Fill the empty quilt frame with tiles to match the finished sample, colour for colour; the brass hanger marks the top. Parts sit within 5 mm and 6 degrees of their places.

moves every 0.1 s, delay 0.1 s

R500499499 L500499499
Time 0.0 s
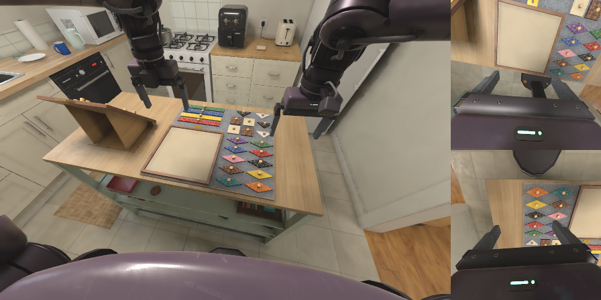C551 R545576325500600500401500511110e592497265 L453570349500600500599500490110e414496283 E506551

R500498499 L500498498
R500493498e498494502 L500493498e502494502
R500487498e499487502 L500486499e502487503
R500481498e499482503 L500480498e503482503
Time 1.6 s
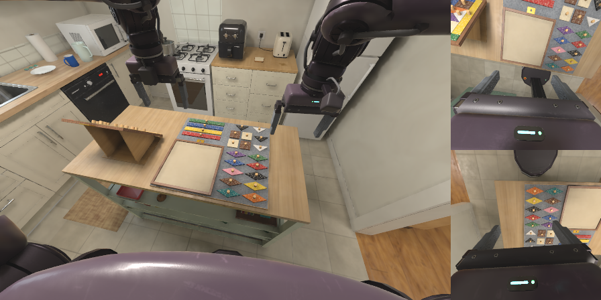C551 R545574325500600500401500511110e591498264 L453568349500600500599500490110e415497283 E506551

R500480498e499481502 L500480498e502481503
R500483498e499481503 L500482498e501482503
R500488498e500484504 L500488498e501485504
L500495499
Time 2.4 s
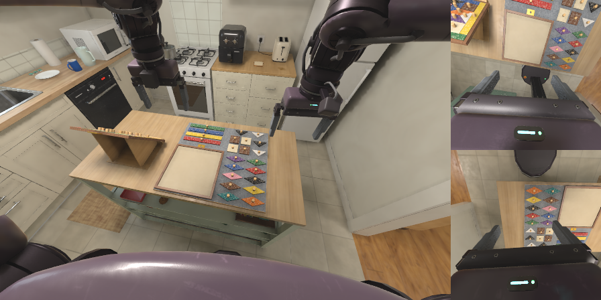C551 R545576325500600500401500511110e592497265 L453570349500600500599500490110e414496283 E506551

hold
B502502505
B505507515
B510512527
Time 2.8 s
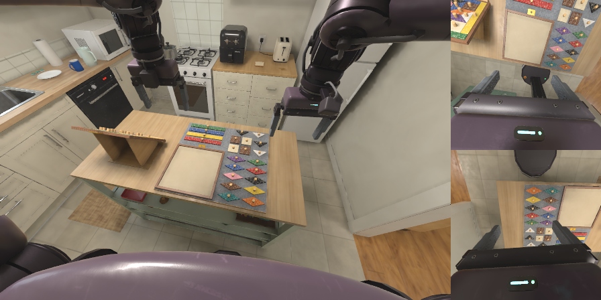C551 R545576325500600500401500511110e592497264 L453570349500600500599500490110e414496284 E506551

B514517538
B517522548
B519527557
B521531564
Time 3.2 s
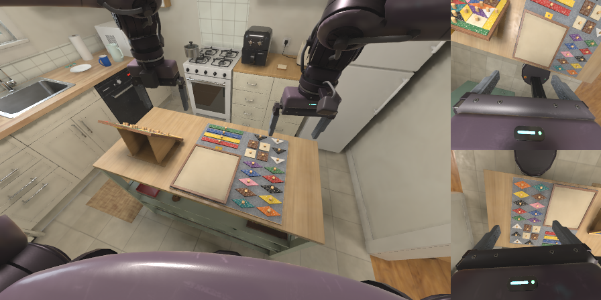C551 R545576325500600500401500511110e592497262 L452570350500600500599500490110e416496284 E506551

B523533570
B525534574
B525535576
B525536576
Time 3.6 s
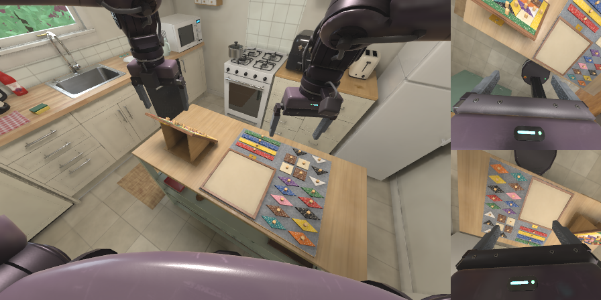C551 R545576324500600500401500511110e595497260 L453570349500600500599500490110e417496284 E506551

B525535575
B524534572
B522531567
B520528560
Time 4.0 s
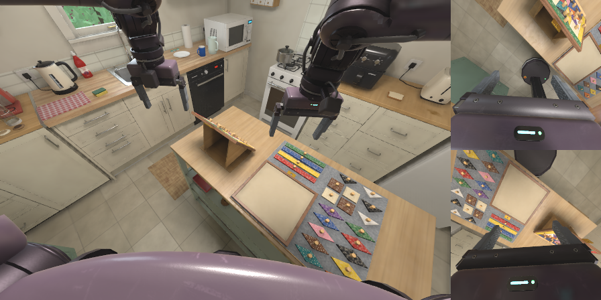C551 R545576324500600500401500511110e595497259 L453570349500600500599500490110e417496283 E506551

B517524552
B514519543
B511514533
B508509521
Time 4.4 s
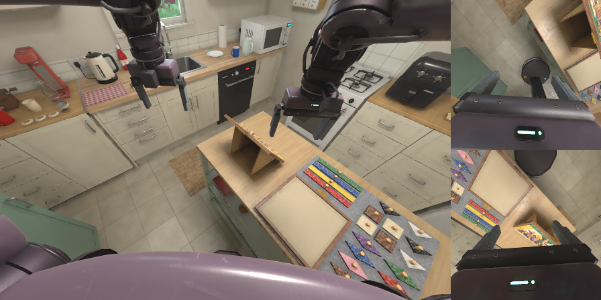C551 R546576324501600500401501511110e595497261 L453570349500600500599500490110e417496282 E506551

B504504509
hold
hold
hold
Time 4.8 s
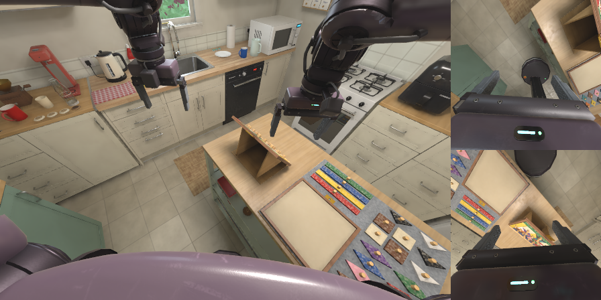C551 R546576324500600500401500511110e592497264 L453570349500600500599500490110e414496283 E506551

hold
hold
hold
hold
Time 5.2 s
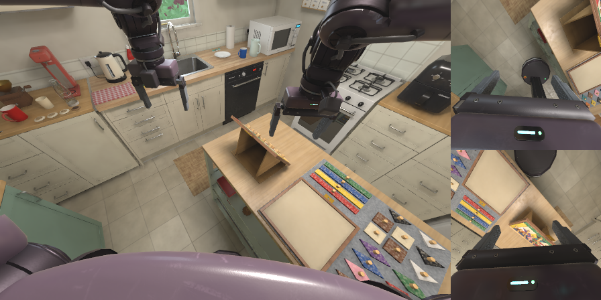C551 R545576325500600500401500511110e592497265 L453570349500600500599500490110e414496283 E506551

hold
hold
hold
E488500
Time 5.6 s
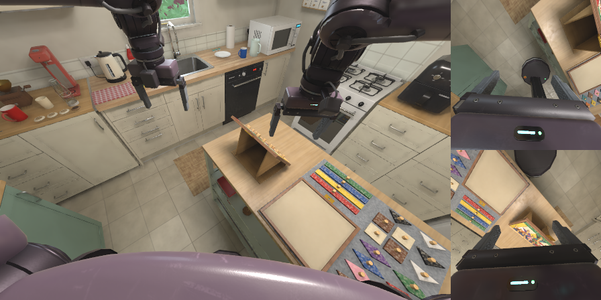C551 R545576324500600500401500511110e592497265 L453570349500600500599500490110e414496283 E506551

E463501
E430502
R500500499 L500500499 E399502
E375503
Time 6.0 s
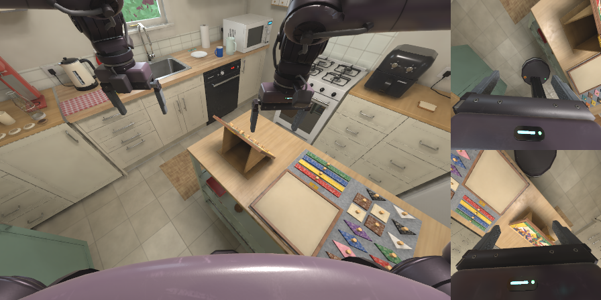C552 R527576332500600500400500492110e584497282 L432570339500600500600500509110e406496267 E495551

E362503
E361503
E373503
E397502
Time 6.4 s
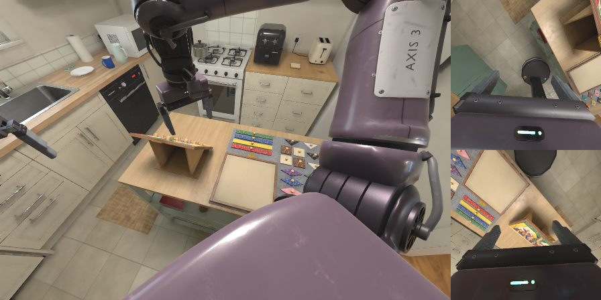C552 R466576332500600500422500438110e541497322 L382570284500600500578500563110e401496210 E461552

E430502
hold
hold
hold
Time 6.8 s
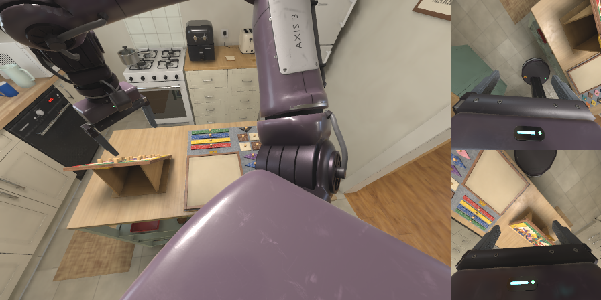C553 R437576318500600500444500417110e512497331 L372570248500600500556500583110e412496183 E444552

hold
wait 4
R501500500500499500500
R501500501500496500500
R501500503500494500500
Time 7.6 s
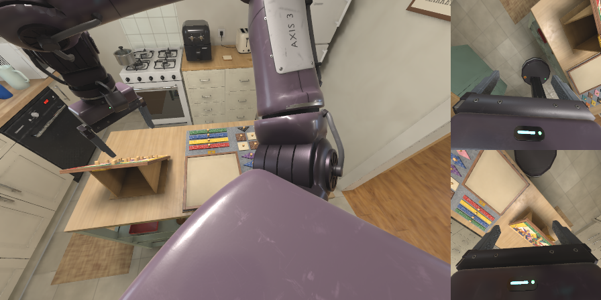C553 R436576317500600500445500417110e511497331 L372570247500600500555500584110e412496182 E443552

R501500505500491501500
R501501506500489501500
R501502507501487501500e498504503
R501502509501484501500e498505504
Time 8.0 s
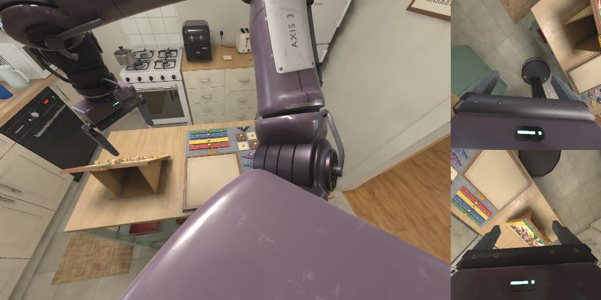C553 R436576320500600500457500410110e511497331 L372570247500600500555500584110e412496182 E443552

R501502510500482501500e499504504
R500502511501480501500e499503503
R500503512501478501500e499503503
R501503513501476501500e500504504
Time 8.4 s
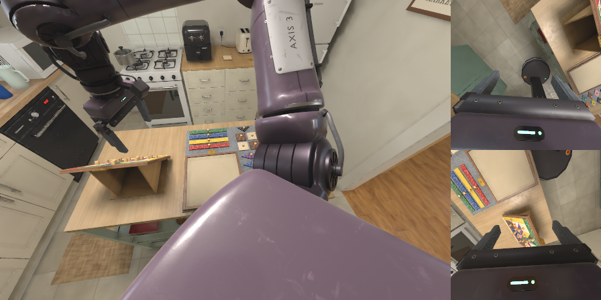C553 R436578324498600501483500401110e512499333 L371570247500600500555500584110e412496182 E443552

R502503515502475501500e500505504
R502504516502474501500e500505504
R502505516502472501500e500504504
R503505516502471501500e500505505
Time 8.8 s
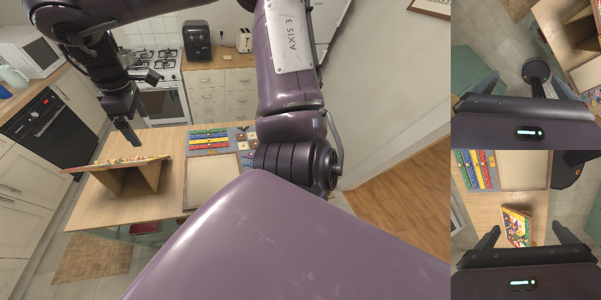C553 R436579331496600502521502402110e514501335 L372570247500600500555500584110e412496182 E443552

R504505517503471500500e500505505
R504505517503471500500e499505504
R504506517503470500500e500505504
R505506517503470500500e500506504
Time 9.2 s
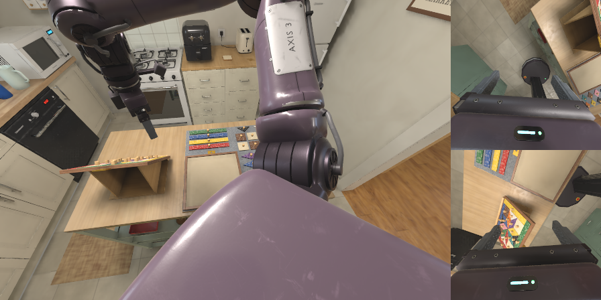C553 R437582339495600503561505421110e515503337 L372570247500600500555500584110e412496182 E443552

R505505517503471499500e500505504
R506506517503471499500e499505504
R506507516503472499500e500505504
R506506515503473499500e500505504
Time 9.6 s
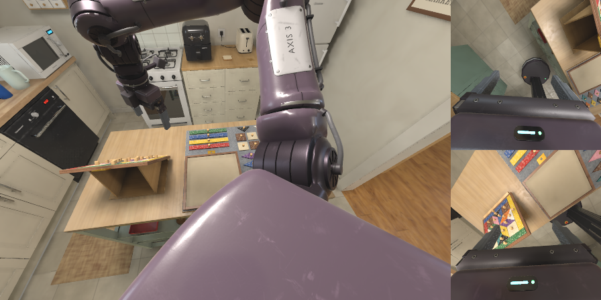C553 R439585347495600505590507457110e517505339 L372570247500600500555500584110e412496182 E443552

R506506515503474499500e500505504
R506506514503475498500e499505504
R506505512503477498500e499505503
R506504511503479499500e500504502
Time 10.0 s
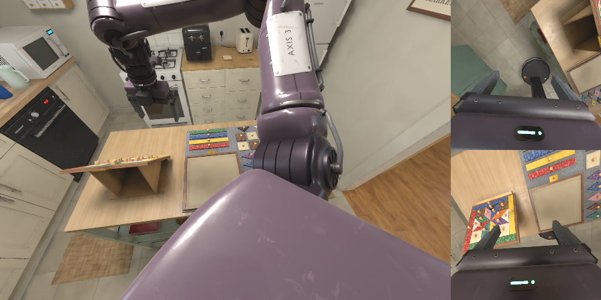C553 R441588354495600506600505496110e519507341 L372570247500600500555500584110e412496182 E443552

R506504511502481499500e500503502
R506504509502483498500e498503502
R505504507502485498500e497503502
R504503506502487499500
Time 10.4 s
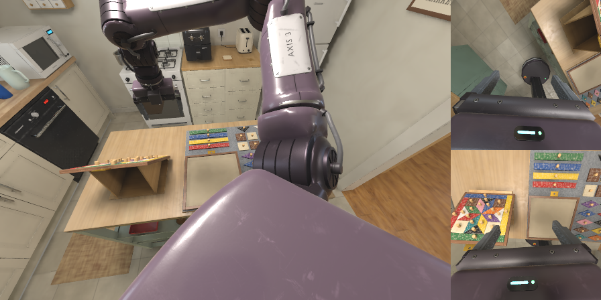C553 R443590359495600508597503526110e520509342 L372570247500600500555500584110e412496182 E443552

R504502505501490499500
R504501503501492499500
R503500501501495500500
R502500500500498500500
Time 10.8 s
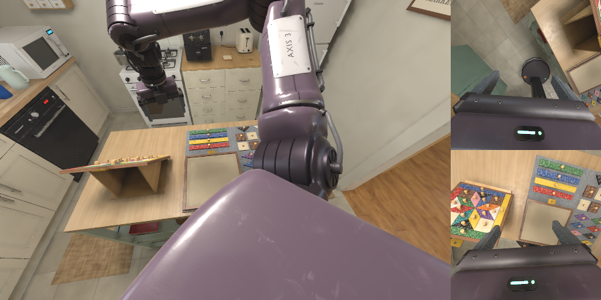C553 R444592362496599509591500542110e521509343 L372570247500600500555500584110e412496182 E443552

R501500499500499500500
hold
hold
hold
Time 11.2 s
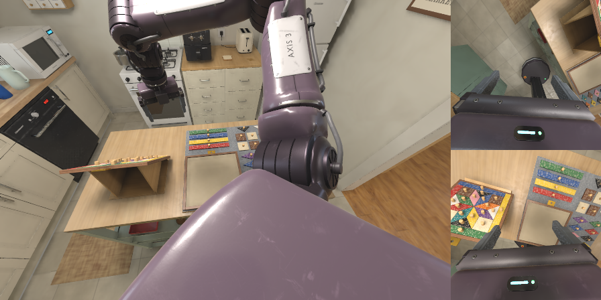C553 R445592362495599509590500544110e521509343 L372570247500600500555500584110e412496182 E443552

hold
R501498498
R502498497
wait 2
R501500501500500500460
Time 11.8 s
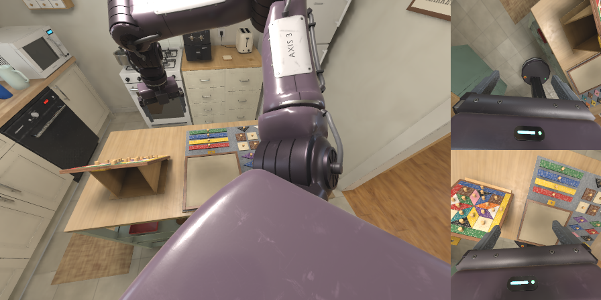C553 R445592362495599509590500544110e521509343 L372570247500600500555500584110e412496182 E443552

R505509510501501500460
R510520520503501501460
R513529529504501502500e508526515
R516535534504501502460e510535518
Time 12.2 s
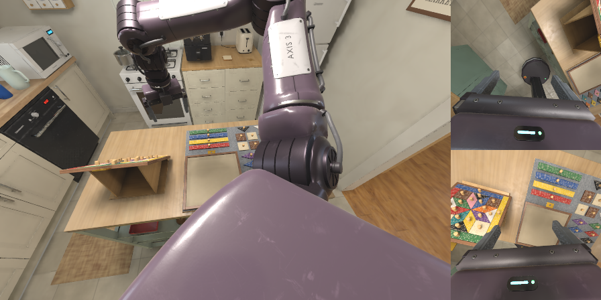C553 R447596367495599511590500543107e523512345 L372570247500600500555500584110e412496182 E443552

R517539536504502502460e510535516
R516539535504502502460e509535513
R516539534504501502462e507535511
R515541534504501502500e507536509
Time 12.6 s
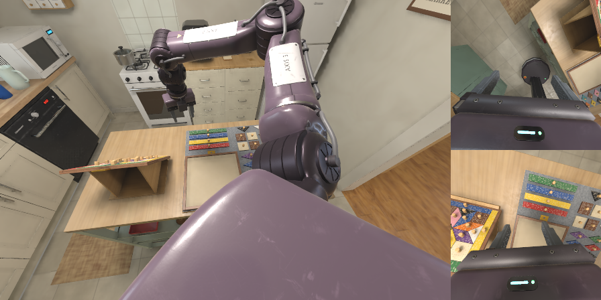C553 R453613382493598516591500541058e528527351 L372570247500600500555500584110e412496181 E443552

R515542535504501502500e504534507
R516543535504501502500e503528504
R515545535505502502500e499527503
R515546534505502502500
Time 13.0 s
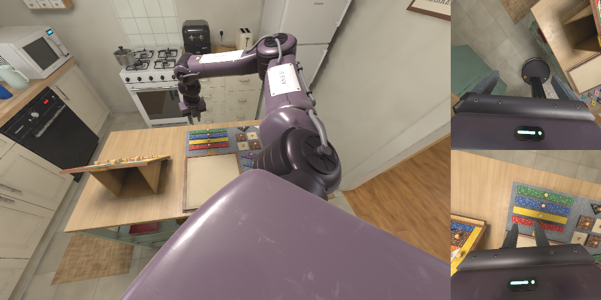C553 R460632398491597522592500540032e532542354 L372570247500600500555500584110e412496181 E443552

R515547534504501502500
R513546533504501503500
R512542529504501502500
R510536524504500502500
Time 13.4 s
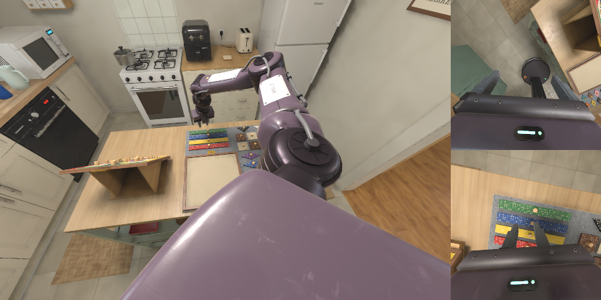C553 R467654414489596528593500537032e528552355 L371570246500600500555500584110e412496181 E443552

R506527517503500502500
R504519511
R500509504501500501500
hold
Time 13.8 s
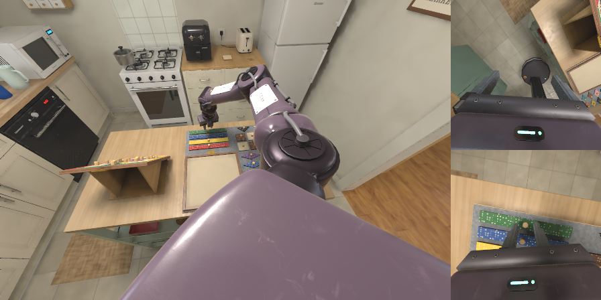C553 R471668423488594531593500537032e522560354 L371570246500600500555500584110e412496181 E443552

hold
hold
hold
hold
R500507498
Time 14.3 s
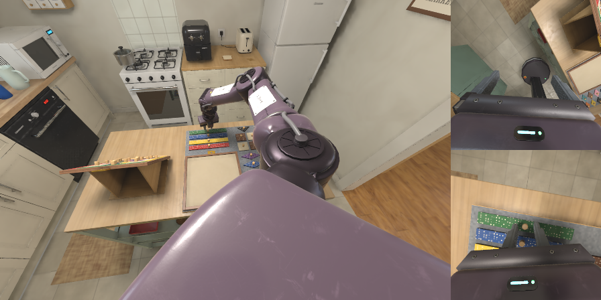C553 R471668423488594531593500537032e521560354 L371570246500600500555500584110e412496181 E443552

R499514498501500500476
R498511498
R499505498
R501501498
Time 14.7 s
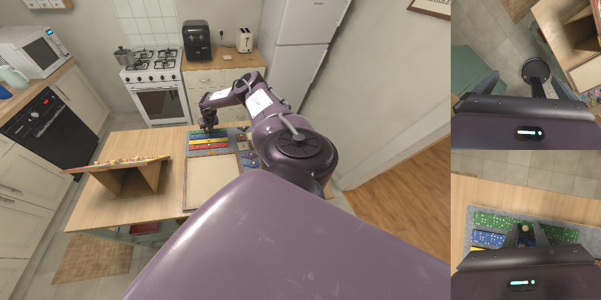C553 R470673423488594532593500537030e519563353 L371570246500600500555500584110e412496181 E443552

hold
hold
hold
R500498498500500500495
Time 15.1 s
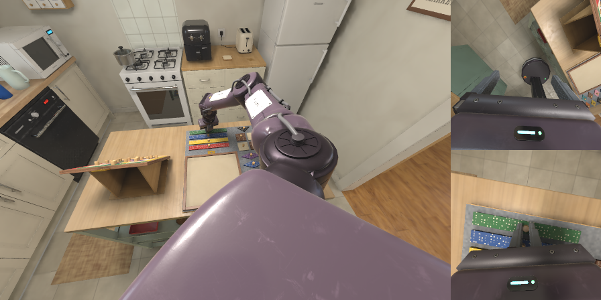C553 R470674423488594532593500537013e519564353 L372570246500600500555500584110e412496181 E443552

hold
hold
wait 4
R501481498
R501467495
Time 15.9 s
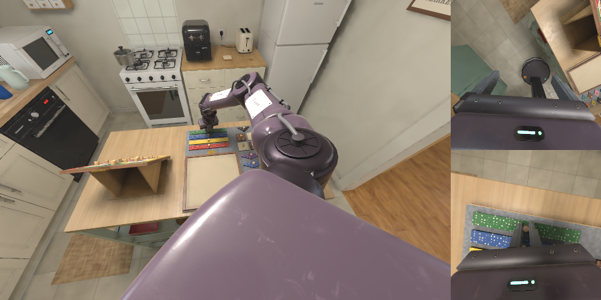C553 R470673423488594532593500537013e519564353 L372570246500600500555500584110e412496181 E443552

R503470482
R505482466e525484501
R506488454e526487500
R506491447
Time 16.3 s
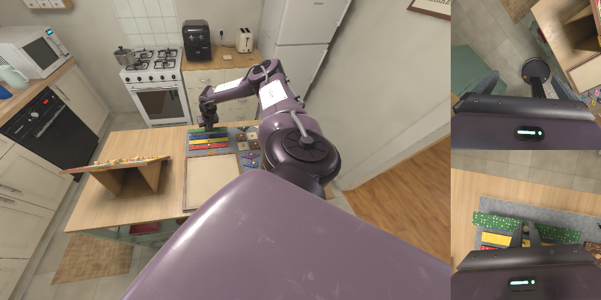C553 R471662413488594532593500537013e530555354 L372570246500600500555500584110e412496181 E443552

R506495445
R505498445
R505502445
R506505446
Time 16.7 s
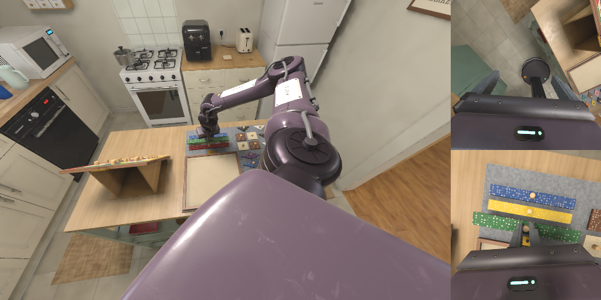C553 R473660390488594532593500537013e542552353 L371569247500600500555500584110e412496182 E443552

R506506452
R505508460
R504514475
R501517488
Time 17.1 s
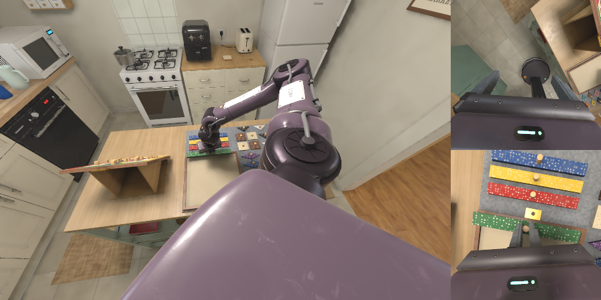C553 R476664371488594532593500537013e546554352 L371570247500600500555500584110e412496182 E443552

R501511496
hold
hold
hold
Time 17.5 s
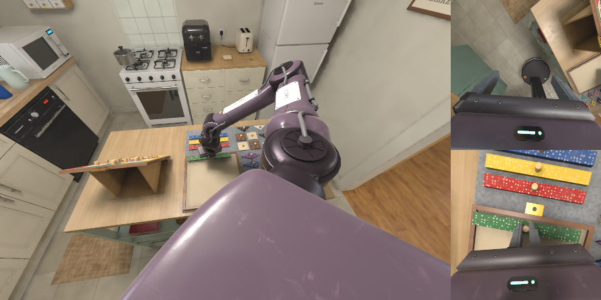C553 R476668369488594532593500537013e544555352 L371570247500600500555500584110e412496182 E443552

R500500499
R500502500
R500505499
R500506499
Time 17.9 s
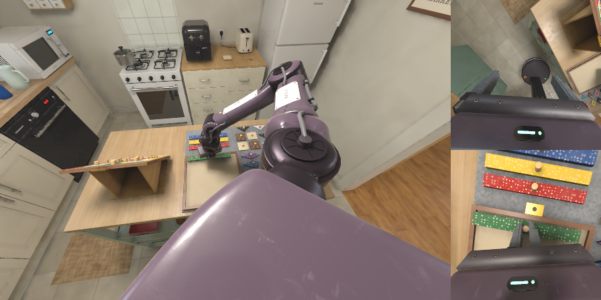C553 R476669370488594532593500537013e544555352 L371569247500600500555500584110e412496182 E443552

R498504501
R497502501
R498501500
R499500500500501500519
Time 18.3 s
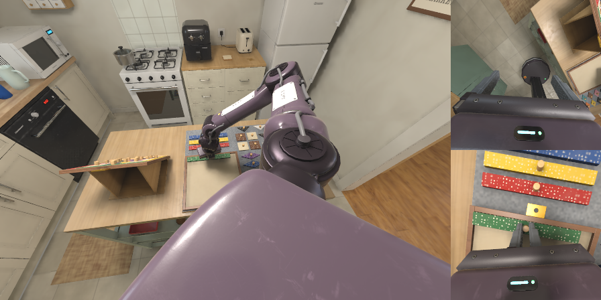C553 R475671370488594532593500537013e542556353 L371570247500600500555500584110e412496182 E443552

hold
hold
R500499499
hold
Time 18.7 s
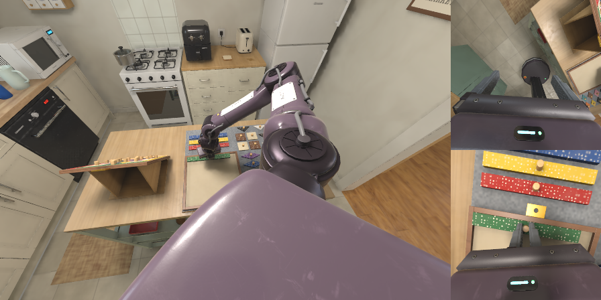C553 R475671371488594532593500536017e541556353 L371569247500600500555500584110e412496182 E443552

hold
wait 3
R500499499
R500500499
hold
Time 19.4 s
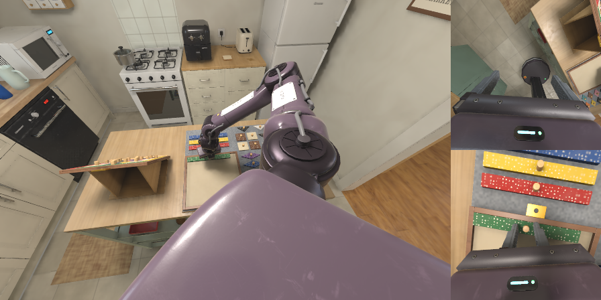C553 R475671371488594532593500536032e541556353 L371569247500600500555500584110e412496182 E443552

hold
hold
R501488499501504500500
R501478503500509500500
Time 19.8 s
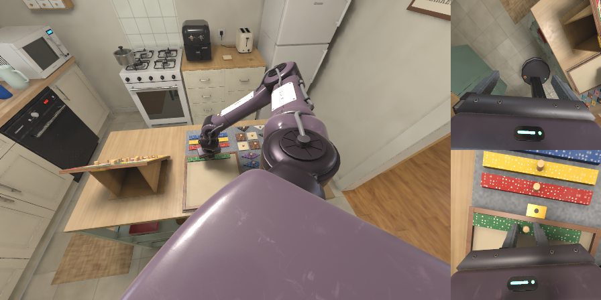C553 R475671371489594532594499535032e541556353 L371570247500600500555500584110e412496182 E443552

R499480526500516500500
R498488550500522500500
R496498561500525500500
R495506559500524500500
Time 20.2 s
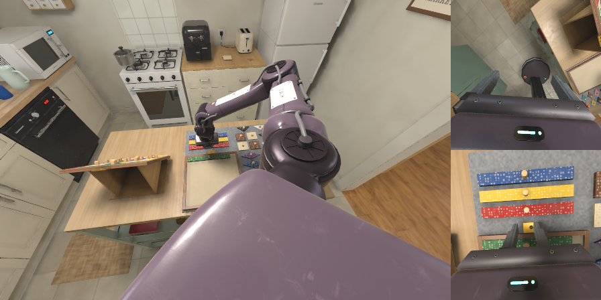C553 R474664386497594534600500509032e539555354 L371569247500600500555500584110e412496182 E443552

R497508542500518500500
R499505523500511500500
R501502508
hold
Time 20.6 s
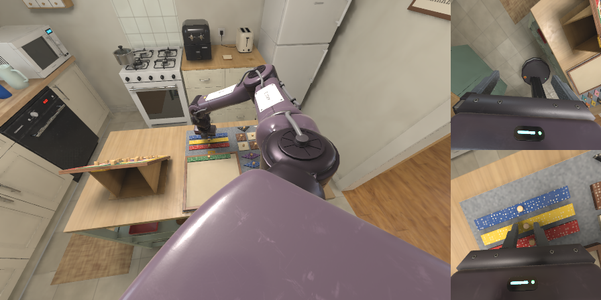C553 R473668402505594533599500485032e527558354 L372570246500600500555500584110e413495181 E443552

R501498498501500500500
hold
R500501499
R501508499
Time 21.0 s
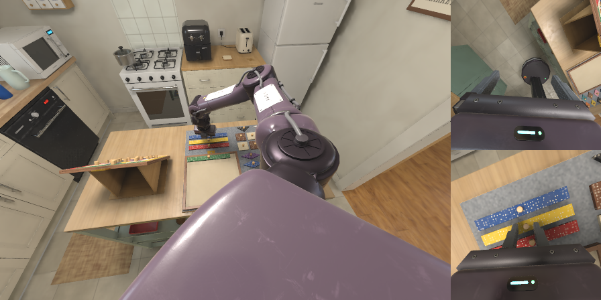C553 R473668403505594534599500485032e526559355 L371569247500600500555500584110e412496182 E443552

R501514499500500500476
R501512498
R500506498
hold
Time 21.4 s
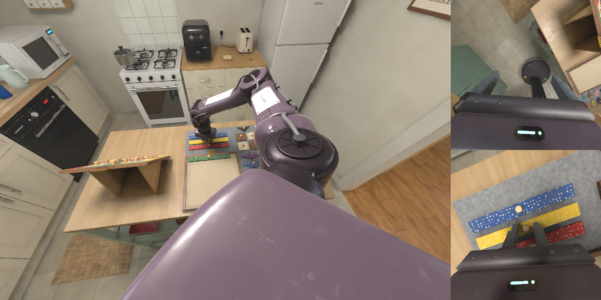C553 R473673402505594533599500485032e524561354 L372570246500600500555500584110e412495181 E443552

hold
hold
hold
hold
hold
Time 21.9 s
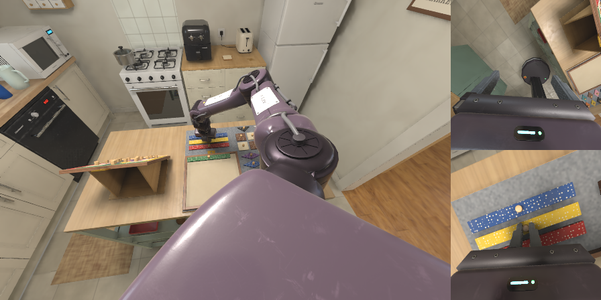C553 R473673403505594533599500485013e524562354 L372569247500600500555500584110e412495181 E443552

R501482498
R500468496501498500500
R496472484500490500500
R492484471500481500500e514490500
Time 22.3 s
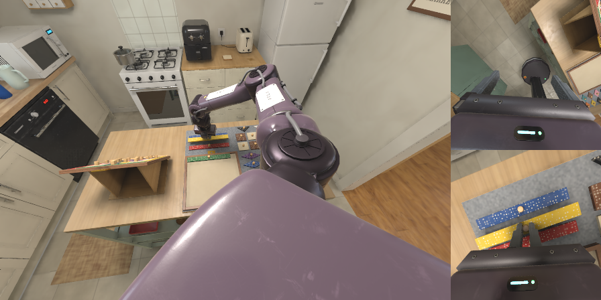C553 R473665401504594534599500488013e527558354 L372570246500600500555500584110e412495181 E443552

R489490460500474500500e516489500
R486492454500471501500
R486494452499470501500
R487495451499469500500
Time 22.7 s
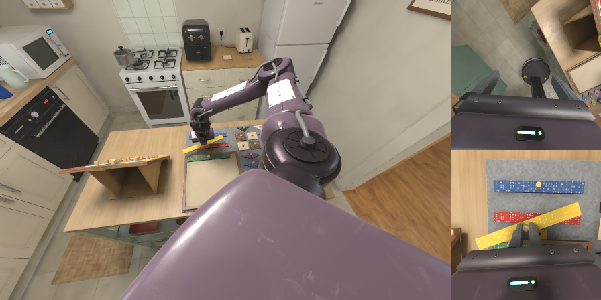C553 R467661384490594533596501528013e536554354 L371569247500600500555500584110e412495182 E443552

R487496450499469500500
R486498450499470501500
R487500450499470501500
R488501450500469501500
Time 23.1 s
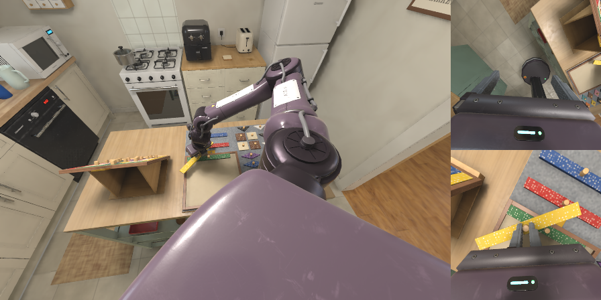C553 R461660362476594523573501569013e541554353 L371569247500600500555500584110e412495182 E443552

R488503450500469500500e490498503
R488505451499470500500
R489505456499473500500
R492506464499477500500
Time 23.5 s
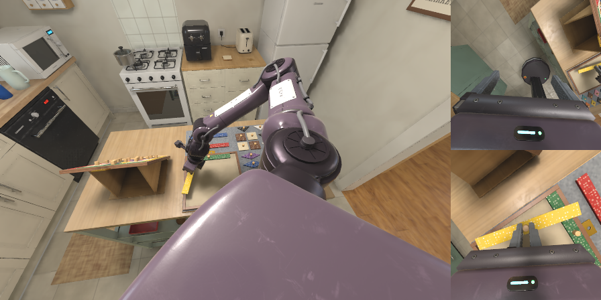C553 R455662341468594510534502594013e538554354 L371570247500600500555500584110e412496182 E443552

R495511477499485500500
R499516489500493500500e492511501
R501511496e497510500
hold
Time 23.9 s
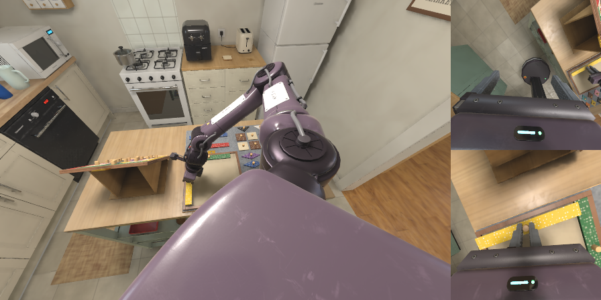C553 R454668333467595503515502599013e534557354 L371570247500600500555500584110e412495182 E443552

hold
hold
R500500498
R500502499
